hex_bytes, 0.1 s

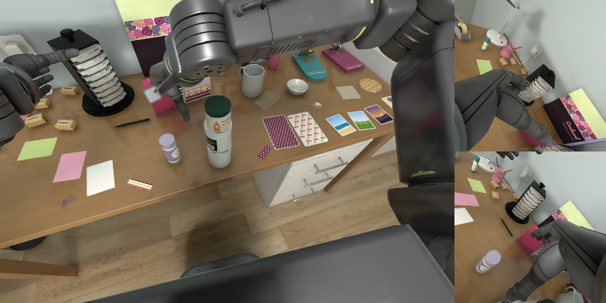R -118 287 317, -8 99 7, -67 -11 73, 81, tips 13 -15 101, 17 91 104, 3 94 103, -11 94 100, -24 92 82. L -302 196 325, 27 24 93, 92 -34 -18, 81, tips 13 10 103, 18 -89 104, 3 -89 105, -11 -90 102, -24 -88 86. Camera 536, 0 83 56, 100 0 0

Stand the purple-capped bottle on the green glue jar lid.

86983988D815745788000800800800800800800800800800800800800800800800800800800800800800000800800800800800800800800800800800800800800800
